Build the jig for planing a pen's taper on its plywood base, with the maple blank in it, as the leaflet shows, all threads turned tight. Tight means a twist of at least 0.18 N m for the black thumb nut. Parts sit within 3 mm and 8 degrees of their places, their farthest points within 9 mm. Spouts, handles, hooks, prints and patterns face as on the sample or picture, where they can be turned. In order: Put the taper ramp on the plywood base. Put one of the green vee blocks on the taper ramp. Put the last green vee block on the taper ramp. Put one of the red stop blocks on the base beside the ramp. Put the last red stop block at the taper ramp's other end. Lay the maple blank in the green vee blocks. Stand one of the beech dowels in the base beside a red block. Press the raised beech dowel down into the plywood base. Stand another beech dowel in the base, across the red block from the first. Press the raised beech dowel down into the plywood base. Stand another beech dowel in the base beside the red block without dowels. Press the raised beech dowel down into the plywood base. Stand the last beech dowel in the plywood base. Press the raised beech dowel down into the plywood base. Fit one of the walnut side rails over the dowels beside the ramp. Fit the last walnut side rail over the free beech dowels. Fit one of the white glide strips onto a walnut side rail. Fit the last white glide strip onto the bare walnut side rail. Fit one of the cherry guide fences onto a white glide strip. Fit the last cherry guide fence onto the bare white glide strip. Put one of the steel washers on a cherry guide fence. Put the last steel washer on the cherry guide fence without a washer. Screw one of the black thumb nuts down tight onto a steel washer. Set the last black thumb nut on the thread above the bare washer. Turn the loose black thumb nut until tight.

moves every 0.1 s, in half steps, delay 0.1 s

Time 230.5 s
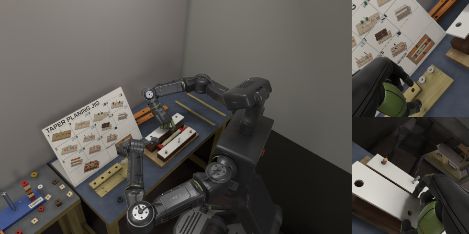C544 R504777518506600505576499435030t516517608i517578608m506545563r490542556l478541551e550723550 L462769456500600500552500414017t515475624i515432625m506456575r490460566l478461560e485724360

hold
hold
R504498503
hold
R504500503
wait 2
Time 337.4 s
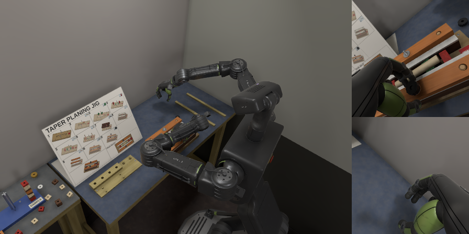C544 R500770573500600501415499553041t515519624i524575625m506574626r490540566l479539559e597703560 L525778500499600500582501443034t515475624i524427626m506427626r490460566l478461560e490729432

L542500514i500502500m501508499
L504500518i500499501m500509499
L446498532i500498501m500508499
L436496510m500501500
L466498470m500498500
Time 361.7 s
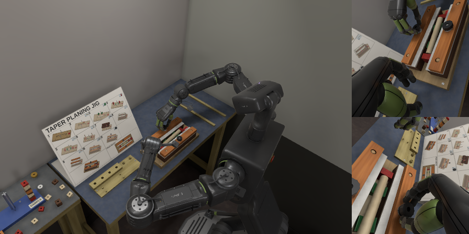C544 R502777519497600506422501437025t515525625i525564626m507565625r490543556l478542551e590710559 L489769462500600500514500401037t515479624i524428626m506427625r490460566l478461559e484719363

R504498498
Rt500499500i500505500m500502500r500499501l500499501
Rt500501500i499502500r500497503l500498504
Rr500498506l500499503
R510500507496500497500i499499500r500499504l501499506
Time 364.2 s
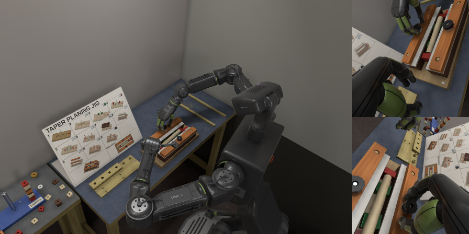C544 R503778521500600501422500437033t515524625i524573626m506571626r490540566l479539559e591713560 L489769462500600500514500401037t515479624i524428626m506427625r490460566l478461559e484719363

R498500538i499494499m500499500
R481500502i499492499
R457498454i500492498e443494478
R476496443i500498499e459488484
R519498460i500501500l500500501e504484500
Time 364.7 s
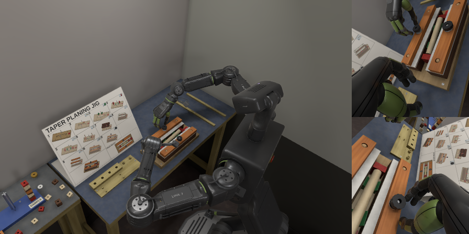C544 R496778521500600501422500437029t515524625i523567625m506569626r490540566l479539559e584713557 L489769463500600500514500401037t515479624i524428626m506427625r490460566l478461559e484719363

R537500461
R534498449t508504500i500502501
R546496472t511511499
R566498513t507513499
R543500531t501504500
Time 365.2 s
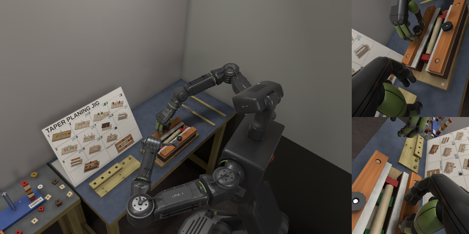C544 R506778514499600501422500437030t516524624i523569626m506569626r490540566l478539560e593710560 L489769462500600500514500401037t515479624i524428626m506427625r490460566l478461559e484719363

R498500523t498499500
R474498519
R471498529
R476500533m499495498e488506497
R480500533m499492497e485504496
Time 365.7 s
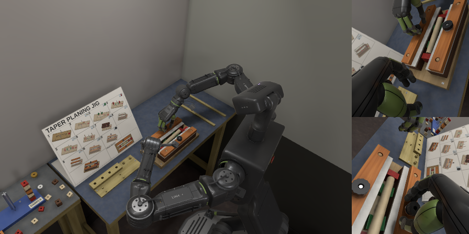C544 R505778519500600501423500437033t515525624i523569626m507575627r490540566l478539560e592712560 L489769462500600500514500401037t515479624i524428626m506427625r490460566l478461559e484719363

R489500538e495502498
R497500541i499493499m500499500e503508501
R481500502i500492498e479504492
R456498452i500492498
R475498441i500499499m500501500
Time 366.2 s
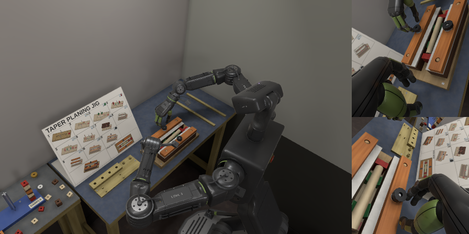C544 R499778524500600501422500437029t515524624i524568625m506569625r490540566l478539560e585713558 L490769463500600500514500401037t515479624i524428626m506427625r490460566l478461559e484719363

R519498460i500502500m500501500
R537496461i500503501
R534498449t508504501
R546496472t510511500e523484507
R568498513t507513499
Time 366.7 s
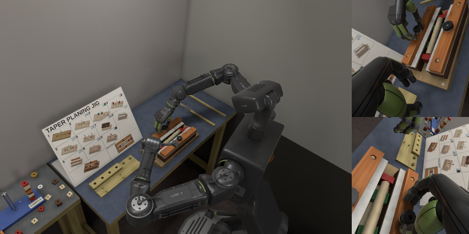C544 R501778514500600501422500437040t512515625i524570625m506569625r490540566l478539560e587710558 L490769463500600500514500401037t515479624i524428626m506427625r490460566l478461559e484719363

R543498531t501504499
R498500523t499500500
R474500519t498498500
R471498529t498498500
R474500534m499494499
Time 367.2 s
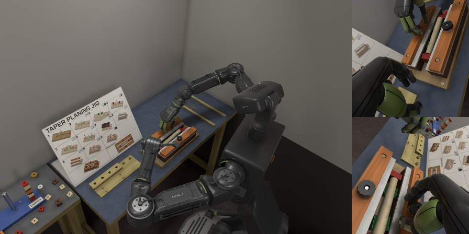C544 R507778517499600501423500437031t516526624i524570625m507574626r490540566l478539560e593711560 L489769462500600500514500401037t515479624i524428626m506427625r490460566l478461559e484719363

R480500533m499492499
R489500538i499496499m500493499
R499500540i499493499m500499500
R481500502i499492499m500501500e476500491
R456498452i500492499m500502500e443488476
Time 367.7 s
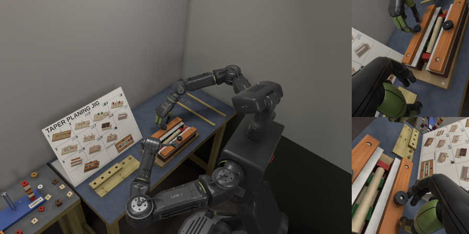C544 R501778527500600501422500437030t515524624i524571626m506567625r490540566l478539560e589713559 L489769462500600500514500401037t515479624i524428626m506427625r490460566l478461559e484719363

R475496441i500498500
R519498460i500501500
R533498480
R521498488t508504500i500502500
Rt510507500
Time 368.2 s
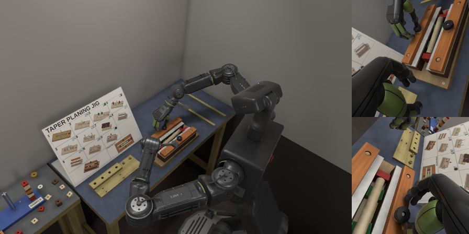C544 R499778518500600501422501437035t508519624i523568625m506569625r490540566l478539560e586711558 L489769462500600500514500401037t515479624i524428626m506427625r490460566l478461559e484719363

Rt509509500
R499498494t507510499
R501498493t505512499
R502498475t502513498
R506498455t500514498
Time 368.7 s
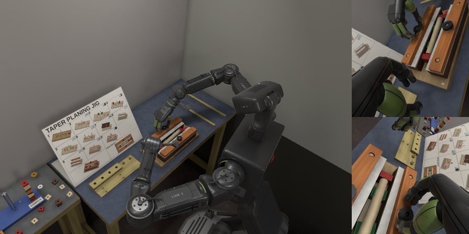C544 R500778517500600501422501437036t519518625i524569625m506569625r490540566l478539560e586710558 L489769462500600500514500401037t515479624i524428626m506427625r490460566l478461559e484719363

R534498478t498515498
R568498519t497507499e564496523
R547498531t497496500e548502517
R499498522t497493501e500502500
R474500519t498493501e480508494
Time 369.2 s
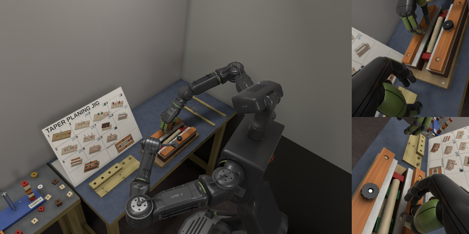C544 R509778516499600501422500437023t517531623i524569625m506569625r490540566l478539560e594709560 L489769462500600500514500401037t515479624i524428626m506427625r490460566l478461559e484719363

R471498527
R475500532
R479500532m499494499
R489498538m500495499
R496498539i499496500m500499500
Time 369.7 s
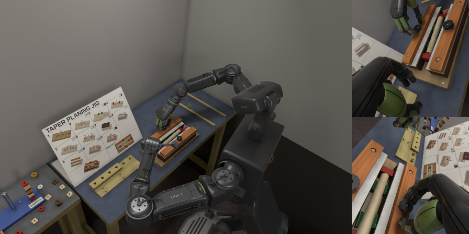C544 R501778523500600501422500437032t515524624i524574626m506569625r490540566l478539560e590712559 L489769462500600500514500401037t515479624i524428626m506427625r490460566l478461559e484719363

R479500503i499493499m500501500
R456498452e443492476
R477496440i500498500
R518496458i500501500
R537498461
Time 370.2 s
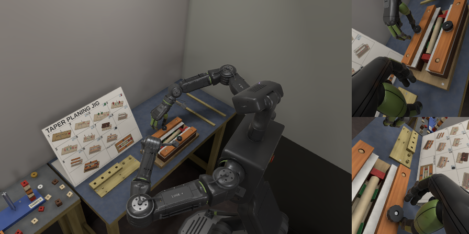C544 R496778519500600501422501437031t512523624i523568625m506569625r490540566l478539560e584711557 L489769462500600500514500401037t515479624i524428626m506427625r490460566l478461559e484719363

R534498449t509503500
R551498467t516508500
R576498502t520515500e560492520
R546496523e547498516
R494498520t500502500
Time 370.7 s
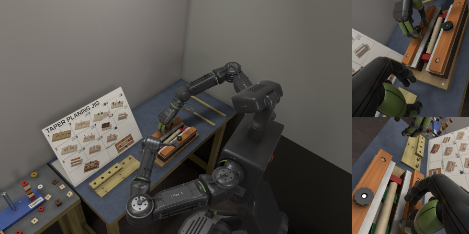C544 R509778515499600501422500437029t518525624i523569625m506569625r490540566l478539560e594708560 L489769462500600500514500401037t515479624i524428626m506427625r490460566l478461559e484719362

R470502521t496498501
R471500529
R475498536
R480498533m499495499
R488498536i500498500m500496499
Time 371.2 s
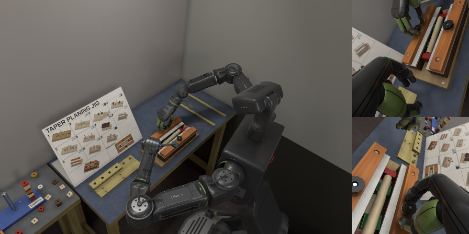C544 R503778521500600501423500437033t516524625i524572626m506571625r490540566l478539560e590711559 L489769462500600500514500401037t515479624i524428626m506427625r490460566l478461559e484719363

R496498539m500499500
R480498505i499493499
R455498455i499493499e443490476
R477498442i500498500
R521498459i500501500
